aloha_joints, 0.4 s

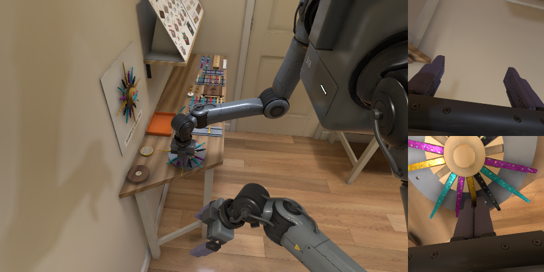R joints 5 2 -10 81 -34 -84 -45, 434 -155 28, 0 0 -100, -100 2 0, 6. L joints -18 46 -44 130 31 -63 31, 330 210 156, 56 0 -83, 0 100 0, 94. Torso joints 670. Base. Camera 305 520 794, 5 -74 -67, -100 -9 3
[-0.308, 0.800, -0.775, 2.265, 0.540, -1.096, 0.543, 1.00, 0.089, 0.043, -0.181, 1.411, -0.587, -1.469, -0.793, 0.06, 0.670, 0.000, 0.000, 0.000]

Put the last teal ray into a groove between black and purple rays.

[-0.308, 0.800, -0.775, 2.265, 0.539, -1.096, 0.544, 1.00, 0.083, 0.034, -0.159, 1.434, -0.601, -1.492, -0.800, 0.22, 0.670, 0.000, 0.000, 0.000]
